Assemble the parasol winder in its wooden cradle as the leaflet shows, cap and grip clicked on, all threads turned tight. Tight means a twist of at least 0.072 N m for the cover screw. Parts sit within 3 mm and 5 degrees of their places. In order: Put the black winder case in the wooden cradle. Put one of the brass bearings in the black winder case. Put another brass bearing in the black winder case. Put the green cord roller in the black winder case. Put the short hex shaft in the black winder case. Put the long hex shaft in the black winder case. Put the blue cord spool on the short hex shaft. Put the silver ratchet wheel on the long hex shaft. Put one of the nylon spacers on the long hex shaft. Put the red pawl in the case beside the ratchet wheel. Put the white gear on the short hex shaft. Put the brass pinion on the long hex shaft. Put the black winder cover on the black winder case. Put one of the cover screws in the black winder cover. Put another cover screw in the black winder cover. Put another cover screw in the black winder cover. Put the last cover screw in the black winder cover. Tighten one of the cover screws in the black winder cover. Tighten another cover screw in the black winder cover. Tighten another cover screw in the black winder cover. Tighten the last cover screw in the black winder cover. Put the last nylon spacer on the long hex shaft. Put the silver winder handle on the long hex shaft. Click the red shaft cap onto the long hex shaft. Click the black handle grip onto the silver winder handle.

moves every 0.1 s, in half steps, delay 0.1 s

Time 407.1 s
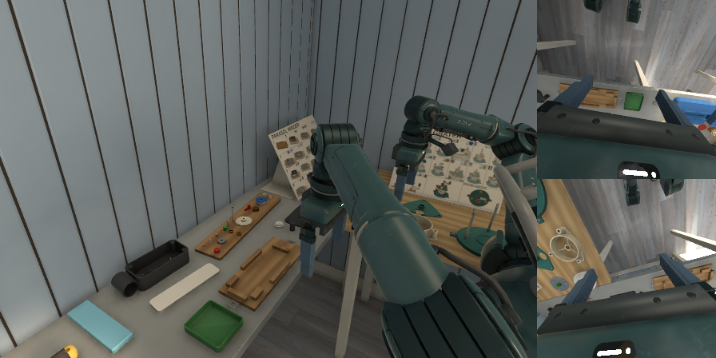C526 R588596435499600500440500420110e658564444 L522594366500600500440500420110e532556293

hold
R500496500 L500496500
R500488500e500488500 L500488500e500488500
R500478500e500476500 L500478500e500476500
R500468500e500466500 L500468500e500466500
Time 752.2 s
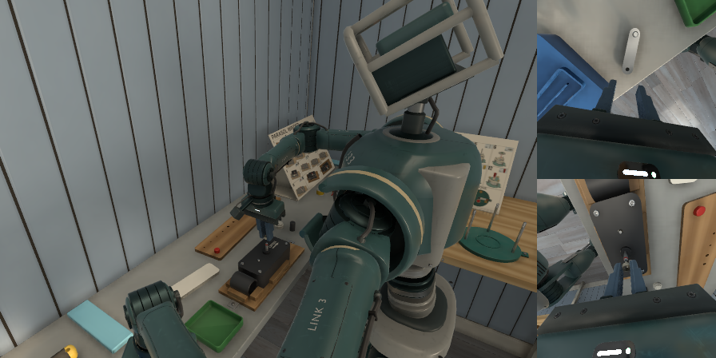C526 R495632433510598514416500554014e528576490 L452648336500600500600500507035e497574278

R500514500
R500516500
R500512500
R500514500
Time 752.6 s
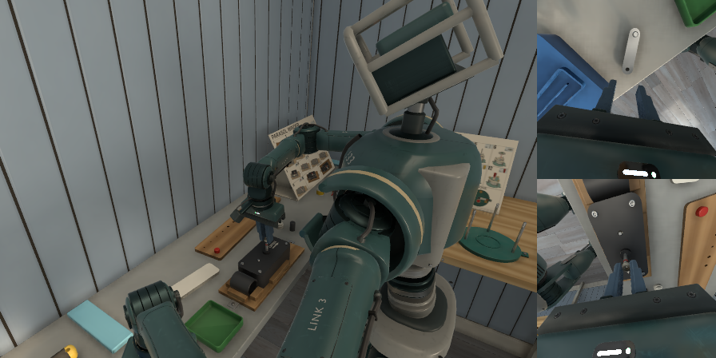C526 R495634433510598515416500554014e528577490 L452648336500600500600500507035e497574278

R500516500
R500514500
R500510500
hold
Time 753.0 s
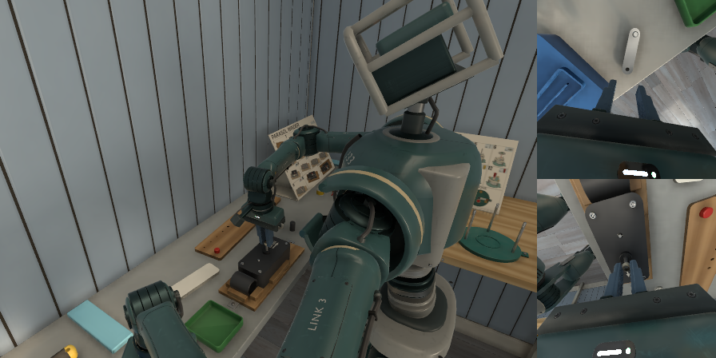C526 R495637433510598514416500554014e528579490 L452648336500600500600500507035e497574278

hold
hold
R500508500
R500516500
R500518500
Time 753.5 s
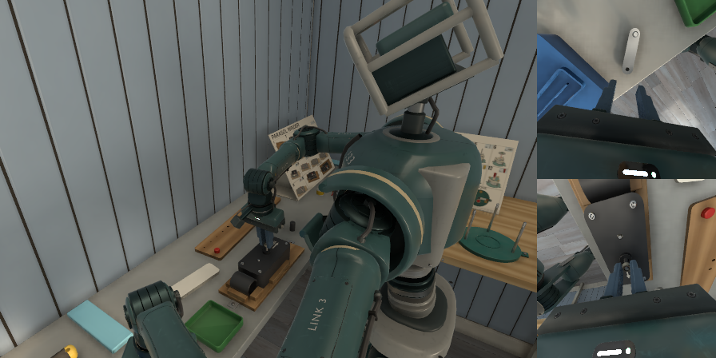C526 R495639433510598514416500554014e528579490 L452648336500600500600500507035e497574278

R500516500
R500514500
R500510500
R500506500
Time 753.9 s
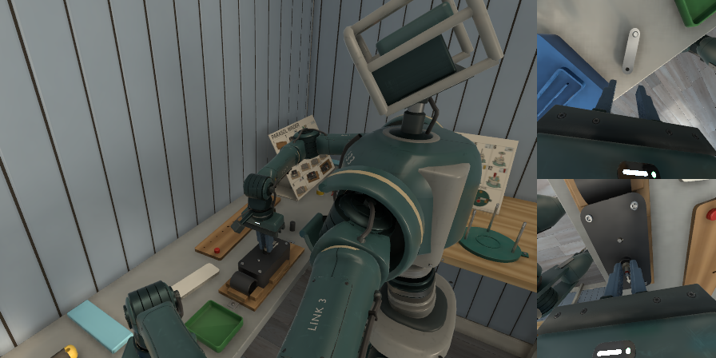C526 R495642433510598514416500554014e528581489 L452648336500600500600500507035e497574278

hold
hold
L496516514500498500500
L494532525498496500500
L494540527
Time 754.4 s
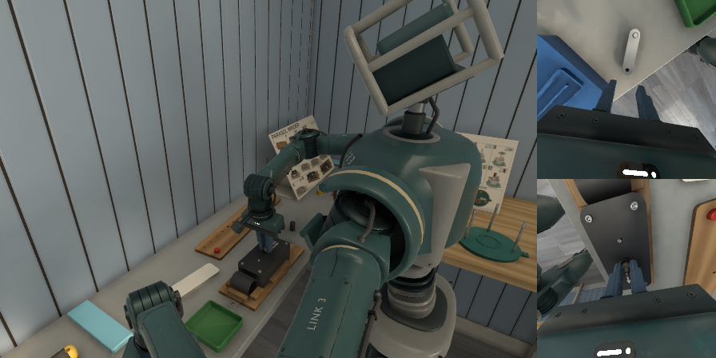C526 R495642433509598515416500554014e528581489 L452649337500600500600500508035e495574279

L497540522500498500500
L498536512
L497530504
L500516500
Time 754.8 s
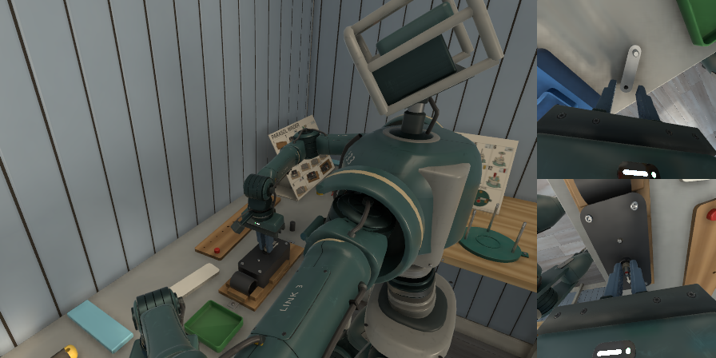C526 R495642433510598514416500554014e528581489 L451658342500600500600500509035e487571284

L500504500
hold
L500500500500500500465
hold
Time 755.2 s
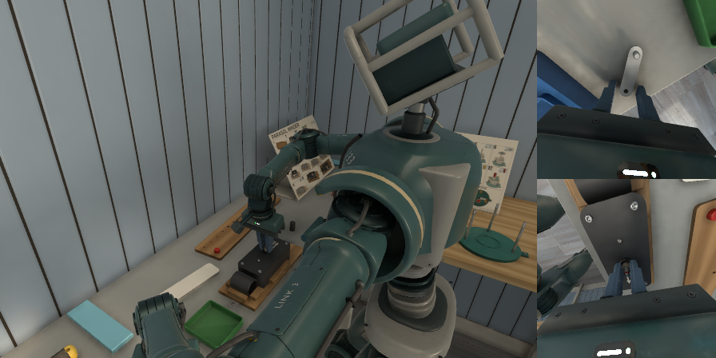C526 R495642433510598514416500554014e528581489 L451660342500600500600500509035e486571284

L500500500
hold
hold
hold
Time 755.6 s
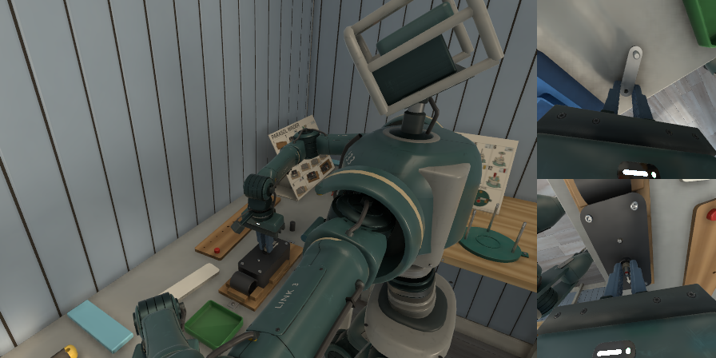C526 R495642433510598514416500554014e528581489 L451660342500600500600500509020e486571284

hold
hold
R500504500500500500510
R500504500500500500507
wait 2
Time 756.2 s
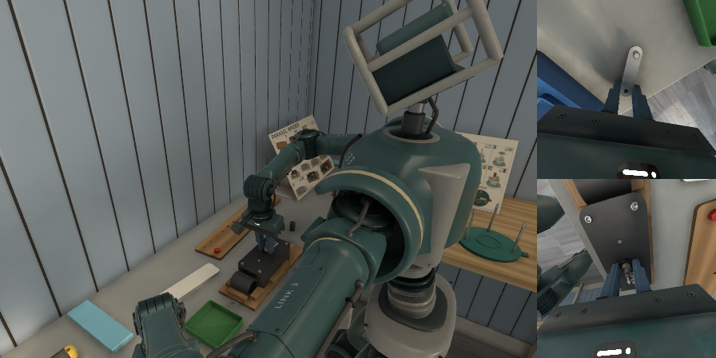C526 R495642433510598514416500554021e528582489 L451660342500600500600500509020e486571284

R500484500 L500484500
R500460500 L500458500
R503430505 L501426504
R506406511e505436519 L503398509500504500500
